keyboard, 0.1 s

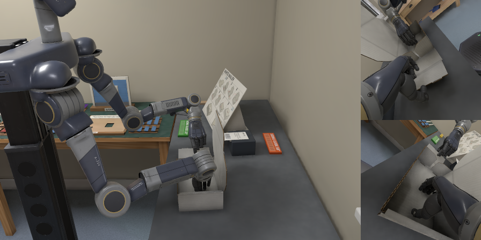R 32 732 967, 1 100 1, -2 -1 100, 59, tips 16 8 124, 21 81 125, 4 82 125, -12 83 122, -28 86 109. L 29 712 1260, 2 100 -10, -6 10 99, 31, tips 16 -15 107, 16 -78 108, 6 -44 74, -10 -40 66, -22 -39 59. Base. Camera 749, -2 40 92, 100 5 0

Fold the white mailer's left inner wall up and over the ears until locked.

R> x3 L> r6 s5 i1 x17
